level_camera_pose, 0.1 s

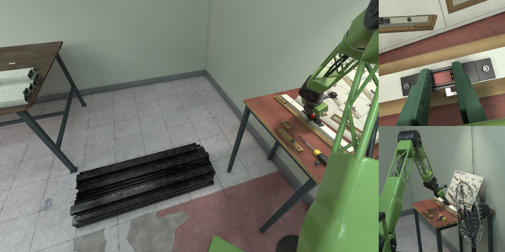R 669 619 695, 53 83 18, 31 0 -95, 29. Camera 1519, 0 71 71, 100 0 0
R667655424553583518531500405029

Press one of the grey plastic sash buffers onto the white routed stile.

R667654424553583518531500405029
